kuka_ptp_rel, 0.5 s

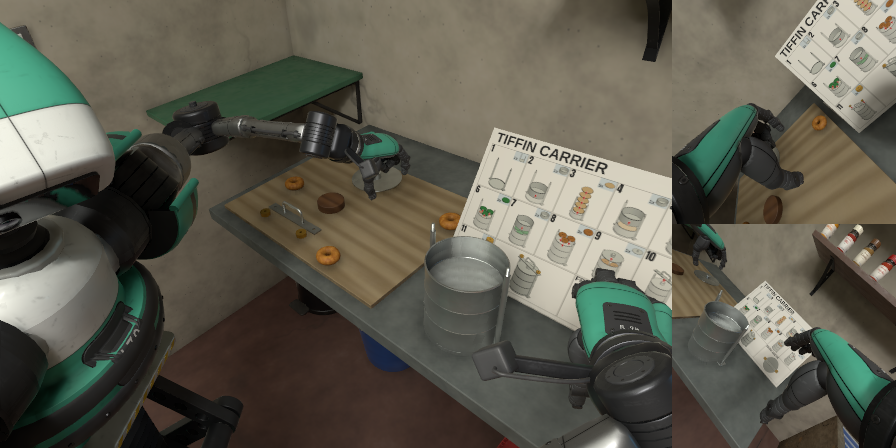R joints 84 7 -37 48 88 -75 -50, 651 38 278, 8 38 -92, 20 90 39, 96, tips 15 -12 123, 21 106 124, 4 106 125, -13 107 122, -28 104 102. L joints 135 103 -121 135 36 -92 68, 411 471 209, 8 29 -95, -71 -65 -26, 47, tips 15 -4 125, 15 -89 125, 7 -43 74, -10 -40 66, -21 -39 60. Torso joints 236. Base. Camera 483 -313 706, -19 78 -60, 98 16 -10

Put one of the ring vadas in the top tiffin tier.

R: PTP_REL {A1 0.19, A2 -0.08, A3 0.00, A4 -0.18, A5 0.00, A6 -0.04, A7 0.00}
L: PTP_REL {A1 -5.12, A2 20.66, A3 7.09, A4 -0.14, A5 -1.43, A6 7.12, A7 -19.75}
L: GRIP(47.0)
SET_torso({t1 -0.8})
